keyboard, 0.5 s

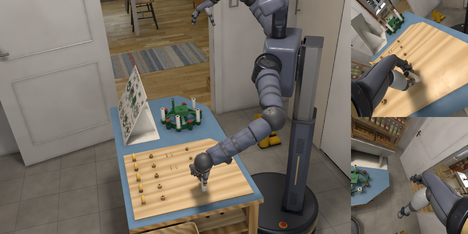R 104 680 2013, 0 100 0, -93 0 36, 96, tips 15 -12 123, 21 106 124, 4 106 125, -13 107 122, -28 104 102. L 37 1100 1193, 0 100 1, 15 1 -99, 13, tips 15 -33 124, 24 -61 125, 6 -62 125, -10 -40 59, -21 -40 54. Base. Camera 1161, -4 54 84, 100 8 0

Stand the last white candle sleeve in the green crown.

L> a3 r45 w14 x13 ring -1 -1 -1 little 0 -1 -2
